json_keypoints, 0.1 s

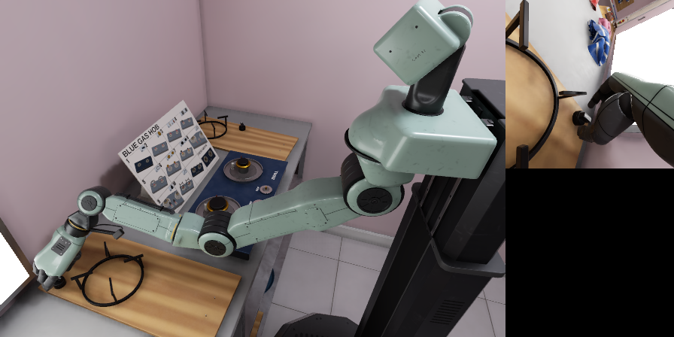R 870 101 55, 46 -8 -89, 21 98 2, 28, tips 19 24 149, 19 89 150, 8 52 90, -13 48 80. Base. Camera 255 570 865, 11 -79 -61, -99 -15 1
{"arm": {"points": [814.9, 110.5, 161.7, 864.8, 77.9, 54.8, 874.7, 124.7, 55.9], "thumb": [19.3, 23.5, 148.7], "index": [19.5, 88.5, 150.4], "middle": [8.1, 52.4, 89.7], "ring": [-13.3, 48.4, 80.0]}, "base": [0.0, 0.0, 0.000]}

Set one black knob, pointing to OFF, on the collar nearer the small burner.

{"arm": {"points": [819.8, 109.9, 143.4, 869.7, 76.6, 36.7, 880.0, 123.7, 37.7], "thumb": [19.2, 23.4, 148.6], "index": [19.3, 88.6, 150.5], "middle": [8.1, 52.5, 90.0], "ring": [-13.3, 49.1, 80.0]}}
